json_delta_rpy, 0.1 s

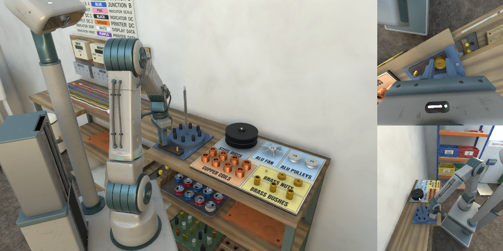R 232 355 43, 0 0 -100, -22 98 0, 27. Base. Camera 78 -622 668, 23 84 -49, 96 -29 -4

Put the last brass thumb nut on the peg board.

{"arm": {"rotation": {"roll": -0.1, "pitch": 0.1, "yaw": 11.1}, "grip": 0.15}}
